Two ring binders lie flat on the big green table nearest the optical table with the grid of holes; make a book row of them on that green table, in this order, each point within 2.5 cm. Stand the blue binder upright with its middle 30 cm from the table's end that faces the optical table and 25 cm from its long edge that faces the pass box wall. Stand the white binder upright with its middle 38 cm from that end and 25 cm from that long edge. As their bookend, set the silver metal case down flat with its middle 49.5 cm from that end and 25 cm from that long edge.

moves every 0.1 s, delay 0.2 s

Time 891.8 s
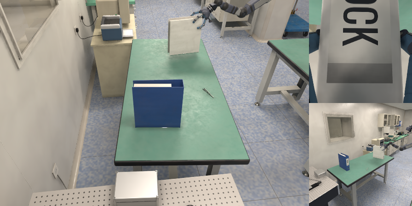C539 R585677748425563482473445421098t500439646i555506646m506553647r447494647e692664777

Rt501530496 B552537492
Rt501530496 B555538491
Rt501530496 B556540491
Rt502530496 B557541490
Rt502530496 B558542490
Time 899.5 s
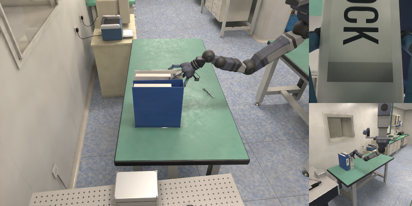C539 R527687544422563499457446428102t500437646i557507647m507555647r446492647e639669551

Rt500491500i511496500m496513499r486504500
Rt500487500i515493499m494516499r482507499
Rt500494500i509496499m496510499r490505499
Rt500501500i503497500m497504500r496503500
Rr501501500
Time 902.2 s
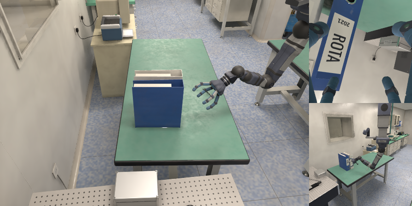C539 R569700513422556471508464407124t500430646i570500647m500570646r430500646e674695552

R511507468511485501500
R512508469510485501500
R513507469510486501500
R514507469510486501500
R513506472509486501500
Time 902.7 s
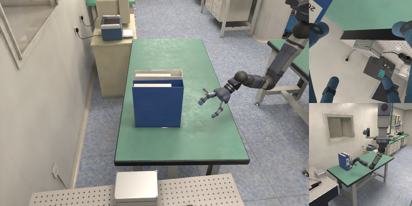C539 R575705495430561463534483407124t500430646i570500647m500570646r430500646e673694547

R512506477508488501500
R510504482506491501500
R508503487504493501500
R503501493
R501500497501499500500
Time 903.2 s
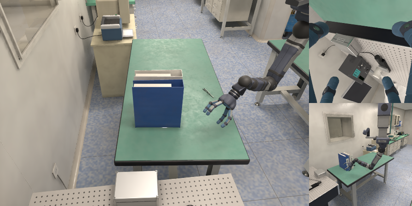C539 R582708482437566459553498415124t500430646i570500647m500570646r430500646e673693542

hold
hold
R500500501
Rt500499501i504500500m500502501r496500500
Rt500494501i513500498m500506501r485500498
Rt500490501i528500493m500511501r469500492
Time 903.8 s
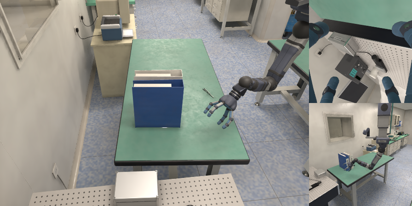C539 R583708481438566458555499416124t500430646i570500647m500570646r430500646e673693542

Rt500490501i537500485m500513500r464500486
Rt500490499i528500487m500510499r472500486
Ri516500490r484500490
Ri507500495r493500494
Ri505500496r496500497
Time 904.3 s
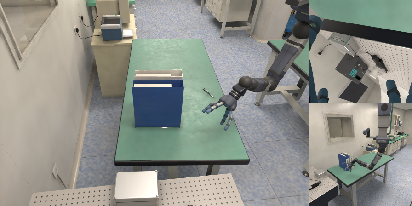C539 R583708481438566458555499416150t500418648i606500636m500584647r393500635e673693542

Ri504500497
B502501499
B508505498
B515509496
B523513493
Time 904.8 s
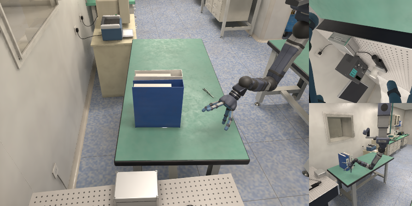C539 R583708481438566458555499416150t500414646i615500629m500586647r385500629e673693541

B530517491
B536521490
B541525488
B547527486
B551529485
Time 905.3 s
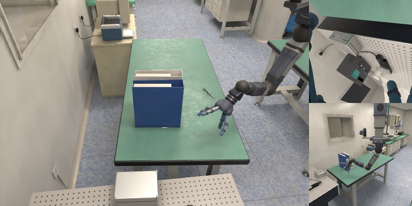C539 R574708471436566460553499415150t500414646i615500629m500586647r385500629e666693529

B555532484
B558534483
B560534482
R499500500 B561535482
B561535482
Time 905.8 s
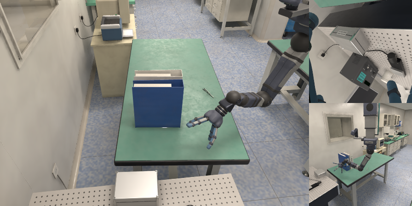C539 R554708449434566464548499412150t500414646i615500629m500586647r385500629e649693502

B560535482
B559534483
B557532484
B553531484
B549529485
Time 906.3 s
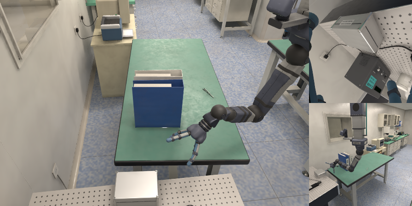C539 R529708426432566468541499409150t500414646i615500629m500586647r385500629e628693472

B544526487
B539522489
B533519490
B527516492
B520512494
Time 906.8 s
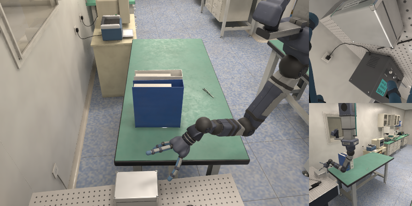C539 R509708408430566472537499407150t500414646i615500629m500586647r385500629e610693449

B512507497
hold
hold
hold
hold
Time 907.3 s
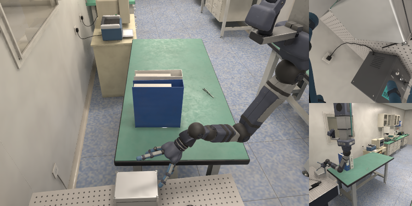C539 R501708402430566473535499406150t500414646i615500629m500586647r385500629e603693441

hold
R496504498500501498500
R490508496499503496500
R484512494499506494500
R482517494500508492500
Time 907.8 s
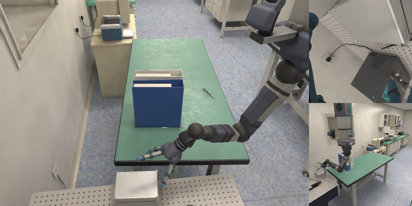C539 R500709402431567474534498406150t500414646i615500629m500586647r385500629e602692441

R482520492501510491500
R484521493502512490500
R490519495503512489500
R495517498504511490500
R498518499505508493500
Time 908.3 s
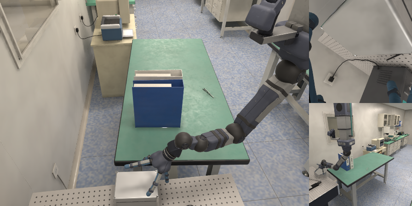C539 R491720399439578486516495401150t500414646i615500629m500586646r385500629e592684432

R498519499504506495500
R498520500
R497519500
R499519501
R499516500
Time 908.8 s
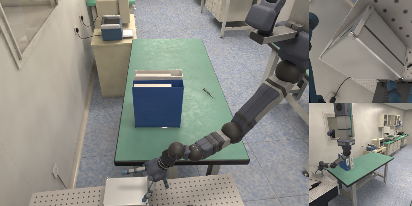C539 R490730398446584497504499400150t500414646i615500629m500586646r385500629e584674424

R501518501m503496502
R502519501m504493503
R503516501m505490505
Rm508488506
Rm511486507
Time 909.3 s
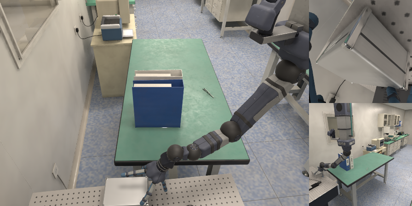C539 R489735398445583493505495400150t500414646i615500629m491594642r385500629e584675427

R502511501m513484508
R502510501m514483508
R502504501m515481508
R502498501m515480508
R501488500m515480507
